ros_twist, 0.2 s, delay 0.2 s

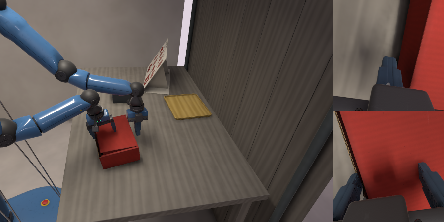R 480 76 100, 17 22 -96, 95 21 22, 91. L 639 102 74, 4 -17 -98, -98 -21 -1, 0. Base. Camera 611 -842 843, 14 82 -56, 99 -11 8

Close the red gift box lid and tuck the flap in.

right_twist: {linear: {x: -0.009, y: -0.003, z: 0.098}, angular: {x: -0.10, y: 0.46, z: 0.01}}
right_gripper: {position: 0.094}
left_twist: {linear: {x: 0.000, y: 0.000, z: 0.000}, angular: {x: 0.00, y: 0.00, z: 0.00}}
left_gripper: {position: 0.000}
cmd_vel: {linear: {x: 0.000, y: 0.001}, angular: {z: 0.00}}
